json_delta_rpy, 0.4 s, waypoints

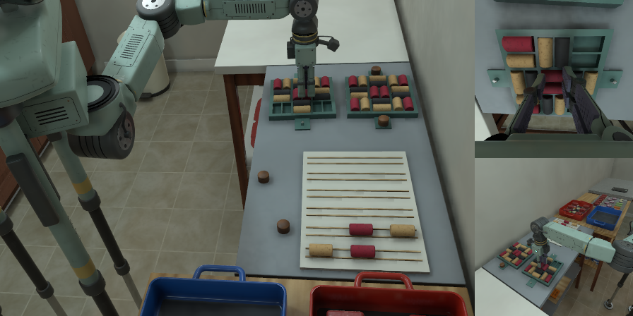R 755 175 46, 1 2 -100, -33 -94 -2, 29. Base. Camera 372 -874 795, 12 74 -66, 96 -25 -11

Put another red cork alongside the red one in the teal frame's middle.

{"arm": {"position": {"x": -2.6, "y": -18.6, "z": 25.9}, "rotation": {"roll": -0.1, "pitch": 0.1, "yaw": -6.2}, "grip": 0.45}, "base": {"forward": 0.0, "left": -0.1, "turn_left": 0.0}}
